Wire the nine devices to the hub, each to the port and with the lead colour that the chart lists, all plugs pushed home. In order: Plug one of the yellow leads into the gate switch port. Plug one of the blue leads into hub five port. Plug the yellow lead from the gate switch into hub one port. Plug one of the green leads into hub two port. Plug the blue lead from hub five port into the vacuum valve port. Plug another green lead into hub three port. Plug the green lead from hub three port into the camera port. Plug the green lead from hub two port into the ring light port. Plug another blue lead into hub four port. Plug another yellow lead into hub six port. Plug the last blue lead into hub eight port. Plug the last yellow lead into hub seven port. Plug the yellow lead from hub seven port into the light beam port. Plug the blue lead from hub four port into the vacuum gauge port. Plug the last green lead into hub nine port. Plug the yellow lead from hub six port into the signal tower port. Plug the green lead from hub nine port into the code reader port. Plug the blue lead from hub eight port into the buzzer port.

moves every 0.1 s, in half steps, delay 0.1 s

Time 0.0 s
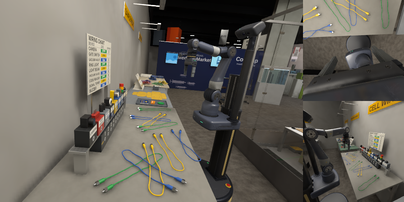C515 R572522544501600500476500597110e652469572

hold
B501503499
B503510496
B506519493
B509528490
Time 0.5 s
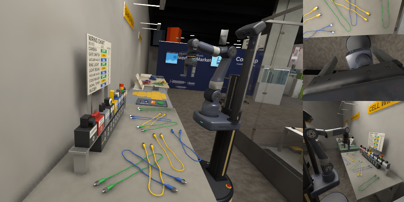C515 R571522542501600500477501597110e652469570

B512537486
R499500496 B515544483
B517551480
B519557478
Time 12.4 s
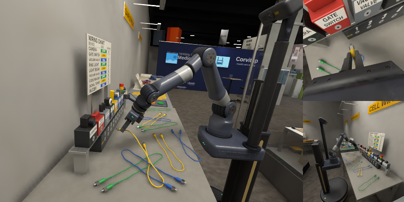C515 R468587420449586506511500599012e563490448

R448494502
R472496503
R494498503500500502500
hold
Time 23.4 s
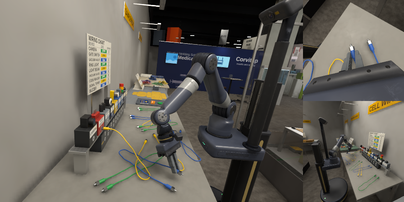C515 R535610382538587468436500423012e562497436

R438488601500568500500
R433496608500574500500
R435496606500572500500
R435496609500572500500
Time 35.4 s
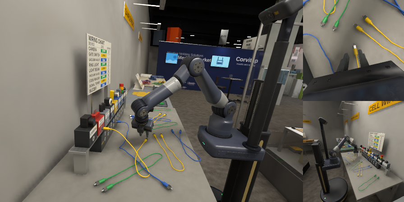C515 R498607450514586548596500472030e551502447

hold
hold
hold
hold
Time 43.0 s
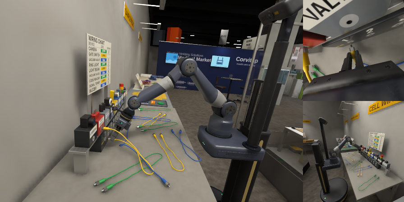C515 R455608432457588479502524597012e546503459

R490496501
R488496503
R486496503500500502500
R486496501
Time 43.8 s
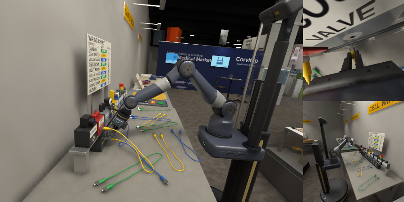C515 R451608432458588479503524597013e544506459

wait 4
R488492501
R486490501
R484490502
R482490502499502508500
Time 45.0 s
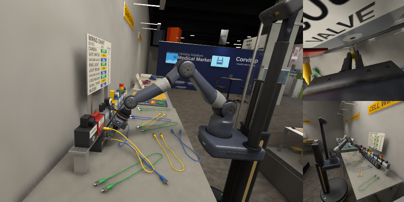C515 R451608432458588479502524597012e544507459

hold
R492494501500500504500
R500498500500500502514
R502498500500500500512
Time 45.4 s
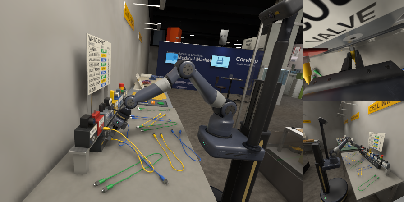C515 R451608432458588479502524597012e544507459

hold
hold
R506494503
R515474508
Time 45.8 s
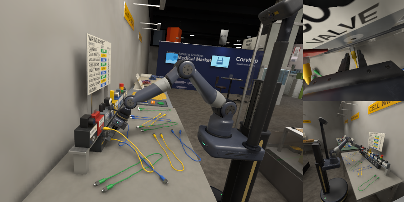C515 R451608432458588479502524597024e544507459

R528454517500498502500
R549452541502490502500
R567462565506482503506
R577482584510474503500
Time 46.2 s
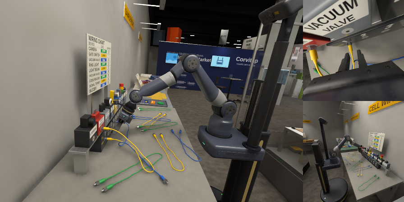C515 R458600438458588478497522597024e550498462

R585498598513468505500
R585508604513466507500
R585508602513466507500
R588510605513464507500
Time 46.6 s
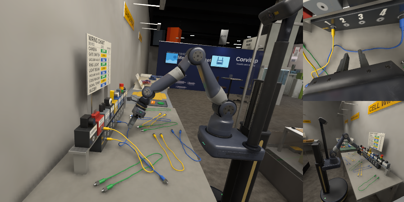C515 R476599459459588476474513596030e560488472

R585510604511462509500
R576514594511466509500
R565518582509470509500
R544528556507476505500
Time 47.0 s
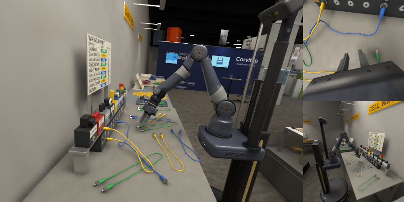C515 R491601478459587473452505587030e568483484

R524532534504484504500
R507522513502492502500
hold
R502500500
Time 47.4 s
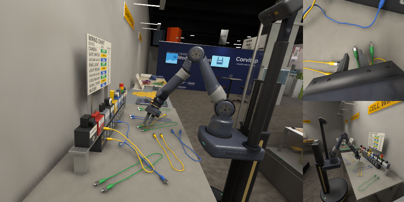C515 R497607487459586470441500581030e566485490

hold
R500502500500500500493
R496520500500506500500
R492536503500510500500
R494536503500508500500
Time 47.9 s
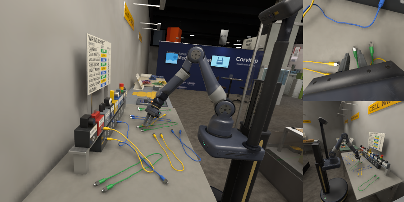C515 R497609487459586471442500582023e565486490

R498528500
R500518500
R500514500
R500510500
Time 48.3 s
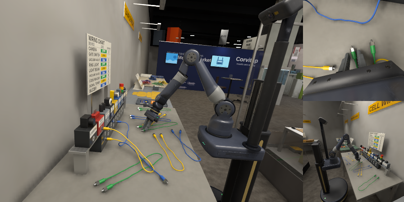C515 R496615487458587472445500584023e560490491

R502510500
R502510500
R502508500
R500510500502500500476
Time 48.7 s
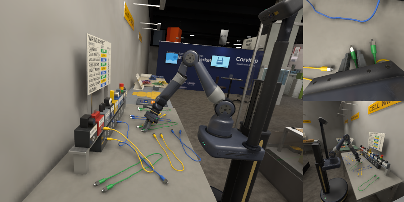C515 R496617487458586472445500584024e559491492

hold
R498510504502500500500
hold
hold
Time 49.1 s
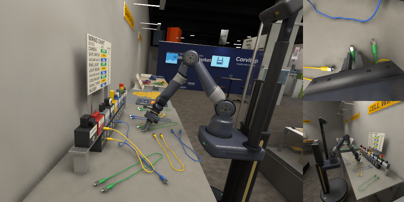C515 R496617486458586472445500583013e559491492

hold
hold
hold
hold
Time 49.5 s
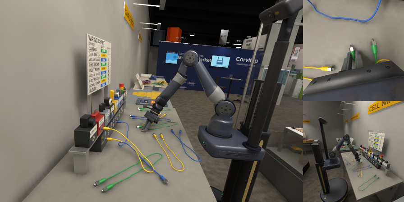C515 R496617486458586472445501583013e559491492

hold
hold
hold
hold
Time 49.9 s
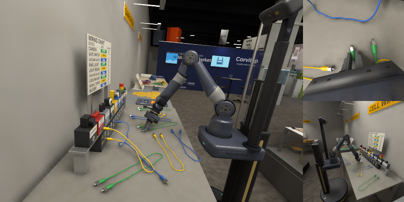C515 R496617486458586472445501583013e559491492

hold
hold
hold
hold
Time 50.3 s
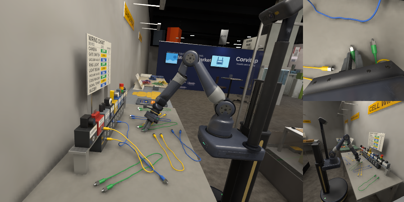C515 R496617486458586472445501583013e559491492

hold
hold
R498480502
R494452497502504500500
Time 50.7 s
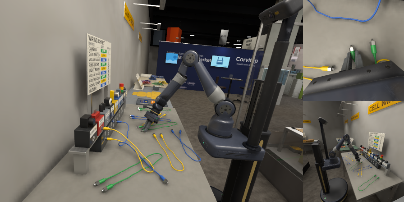C515 R496617486458586472445501583013e559491492

R481440472502512500500
R466448447500522500500
R452466431500530500500
R448482425500532500500
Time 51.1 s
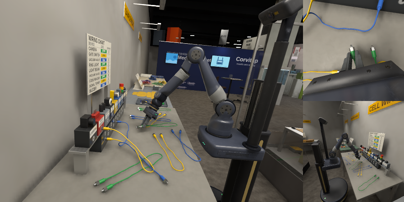C515 R492607481456587477453500588012e565485485

R452492429500530500500
R457494440498528500500
R462494448498526500500
R466494447498524500500
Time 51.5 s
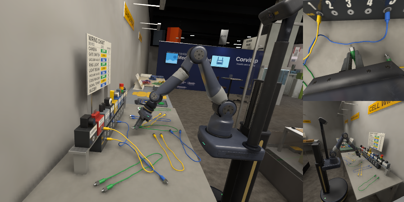C515 R482605467453587487471499596013e562486474

R462494446498524500500
R454498445500526500500
R442506446500524500500
R433512455498520500500
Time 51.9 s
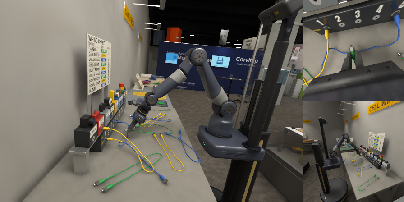C515 R472604453452587496492500600013e558490465

R439516476498514500500
R451516491
R474510499
hold
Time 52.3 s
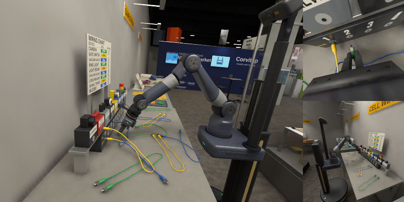C515 R459608446452588501502500600013e550499460

hold
hold
hold
hold
R502498502
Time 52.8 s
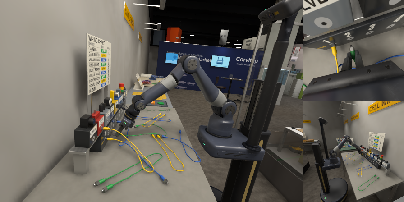C515 R458608446452588501502500600013e549500460

R502498504
hold
hold
hold
hold
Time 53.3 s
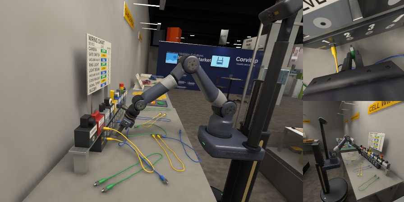C515 R458608447452588501502500600013e549500460

hold
hold
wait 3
R496496502500500498500
R490496503
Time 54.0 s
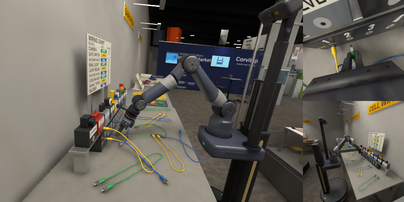C515 R458608447452588501502500600013e549500460

R488498503
R488498503
R488498501
R488498501
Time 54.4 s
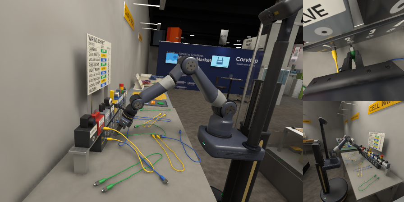C515 R455608447453588501502500600013e548501460

R488496503
R488496503500500502500
R488496501
R484492500500500504500
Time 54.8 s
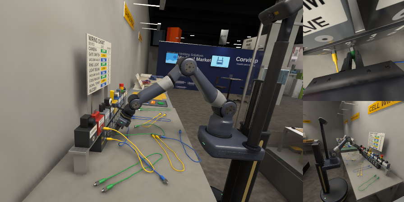C515 R452608447453588501502500600013e546503460

R484492500
R486492499
hold
hold
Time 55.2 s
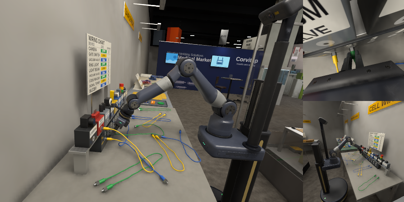C515 R451608447453588502502499600012e545504460

R492490501
hold
hold
hold
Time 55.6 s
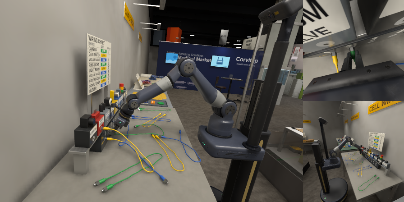C515 R451608447453588501502500600012e545504460

hold
hold
hold
R488490499
R486490499499500508500
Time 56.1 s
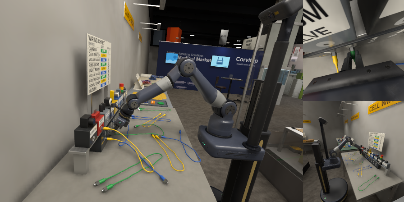C515 R451608447453588501502500600012e545504460

R484488500
R482488500
hold
hold
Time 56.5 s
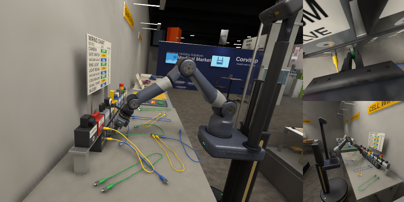C515 R451608447453588501502500600012e545505460

hold
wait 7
R492492501500500504500
R500496502500500500515
R502498502500500500512
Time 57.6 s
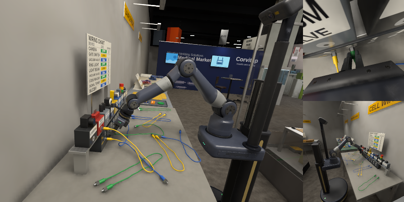C515 R451608447454589502502500600012e545505460

hold
hold
R506494501
R514476501
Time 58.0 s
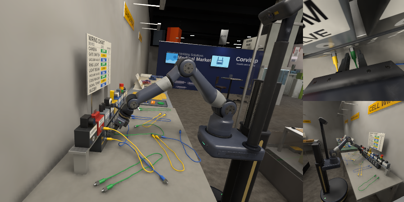C515 R451609447454589502503500600024e545504460

R528456495500496502500
R544450479500480502500
R558456460500462500506
R562476441500446500500
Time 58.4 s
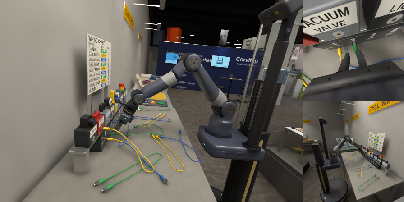C515 R458600444453588497492499600024e551497461

R563494431500436500500
R565502427500432500500
R564502425498430500500
R570502420498424500500
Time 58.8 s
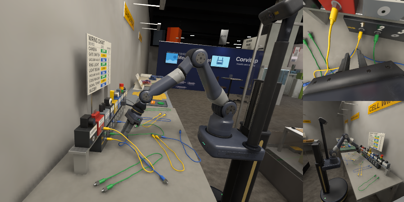C515 R471599429459588476448499585024e558491460

R576504418498420500500
R576504420498420500500
R576504420498420498500
R578504419498420498500
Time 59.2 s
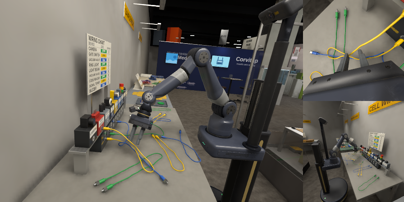C515 R486599413476588458412499548030e560490457

R580506419498420498500
R582506421498418498500
R580508423500420498500
R575510430500426500500
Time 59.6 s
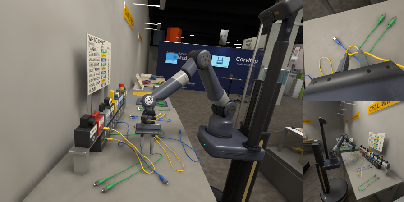C515 R505601394509587452402500482030e559493450

R568514436498436500500
R549520453498456498500
R535524466498474498500
R517514486498488500500
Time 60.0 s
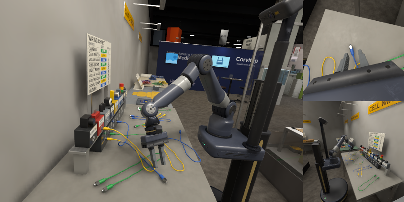C515 R517604382527587459416500445030e558498440

R508504497500496500500
R502498502
hold
R502502502500502500493
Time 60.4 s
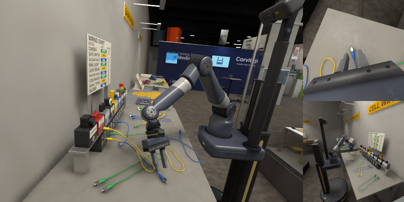C515 R519606380530587460420500441030e557500438

R508522503500506500500
R513540505500510500500
R511540505498508500500
R504528504
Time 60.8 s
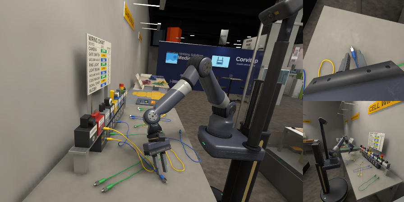C515 R521612380528587459417501445023e557501437

R500518502
R500514502
R502512502
R502508502
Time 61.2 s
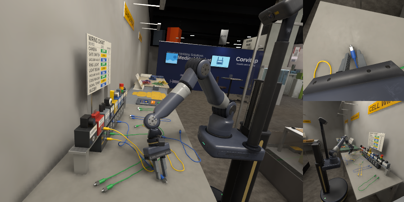C515 R521617380528586458416500445023e555504436

hold
hold
R502500502500500500476
hold
hold
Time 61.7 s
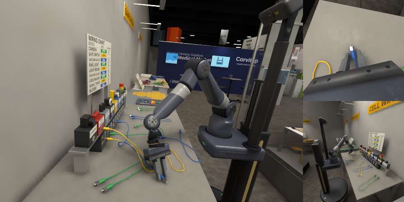C515 R521618380528586458416500445019e555504436

hold
hold
hold
R500474502500502500500
R495446507500508500500
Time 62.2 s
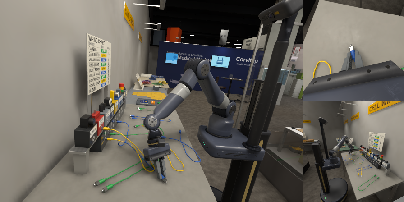C515 R521618380528586458416500445012e555504436

R479434526500526502500
R463440548500548500500
R448452562500566500500
R437464573502578500500
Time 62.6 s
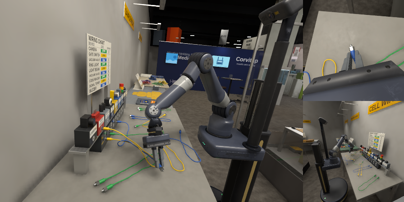C515 R517607384521587455409500458012e559495443

R434470579502582500500
R432472582502584502500
R436472581502582502500
R436472583502582500500
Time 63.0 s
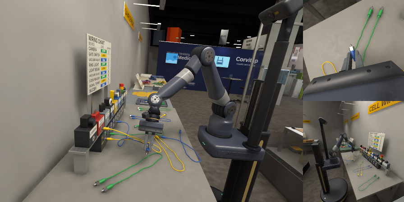C515 R503599400493587451401501515012e564487453

R438472581500580500500
R438474581500578500500
R444474576502574500500
R448476574502570500500
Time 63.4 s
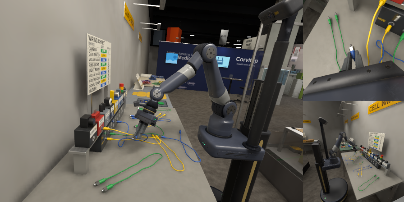C515 R487593420465588467434501575012e568483458

R448476574502570500500
R443476572502568500500
R428480562502558500500
R415484551502546500500
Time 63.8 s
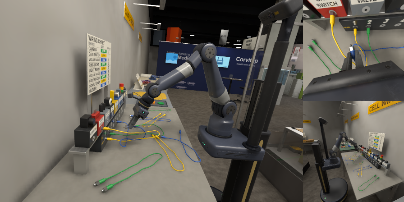C515 R477589433455588487474501597012e567484460

R423490530502526500500
R441494512500510502500
R468498503
hold
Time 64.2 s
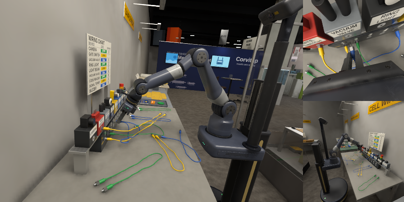C515 R459586442453588501503500600012e558491460

hold
hold
hold
hold
